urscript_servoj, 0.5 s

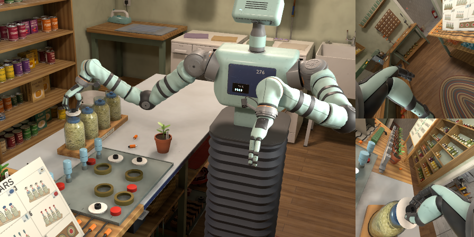R joints 2 44 73 85 68 -112 17, 204 -758 208, 0 0 -100, 74 -67 0, 18, tips 13 24 104, 18 54 105, 4 54 105. L joints 71 39 -42 98 85 -117 96, 555 109 322, 0 0 -100, -100 0 0, 81, tips 13 10 103, 18 -89 104, 3 -90 105. Torso joints 314. Base. Camera 1678 261 901, -87 -31 -39, -34 94 2
servoj([0.0391, 0.7716, 1.2762, 1.4807, 1.1799, -1.9564, 0.2891]) # right
rq_move(199) # right
set_thumb([0.013, 0.024, 0.104]) # right
set_index([0.018, 0.054, 0.105]) # right
set_middle([0.004, 0.054, 0.105]) # right
servoj([1.2337, 0.6854, -0.7298, 1.7055, 1.4833, -2.0505, 1.6694]) # left
rq_move(0) # left
set_thumb([0.013, 0.010, 0.103]) # left
set_index([0.018, -0.089, 0.104]) # left
set_middle([0.003, -0.090, 0.105]) # left
set_torso([0.314])
set_base([0.000, 0.000, 0.0000])

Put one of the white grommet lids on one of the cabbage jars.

servoj([0.0405, 0.7704, 1.2730, 1.4814, 1.1772, -1.9541, 0.2899]) # right
rq_move(247) # right
set_thumb([0.014, 0.032, 0.102]) # right
set_index([0.018, 0.048, 0.104]) # right
set_middle([0.004, 0.053, 0.104]) # right
set_base([0.000, 0.000, 0.0001])
